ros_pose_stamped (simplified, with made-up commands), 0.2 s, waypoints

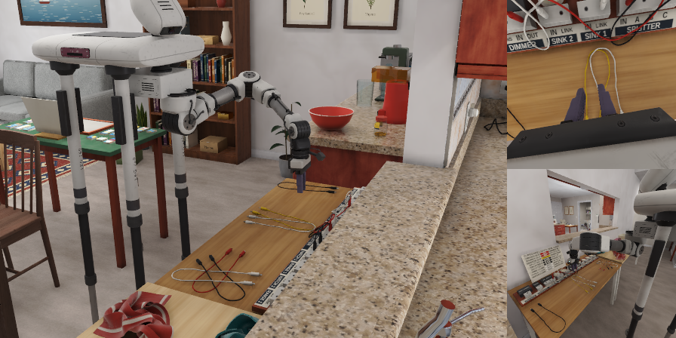R 670 149 859, 7 -4 -100, 9 -99 4, 24. Base. Camera 1321 -1523 1564, -43 84 -33, 89 45 -1
pose: {position: {x: 0.6697, y: 0.1489, z: 0.8594}, orientation: {x: 0.998, y: 0.047, z: 0.032, w: 0.020}}
gripper: {position: 0.0241}
base: {forward: 0.0000, left: 0.0000, turn_left: 0.000}

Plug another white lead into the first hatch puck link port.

pose: {position: {x: 0.6256, y: 0.1139, z: 0.8522}, orientation: {x: 0.992, y: 0.063, z: -0.102, w: 0.027}}
base: {forward: -0.0001, left: 0.0000, turn_left: 0.000}
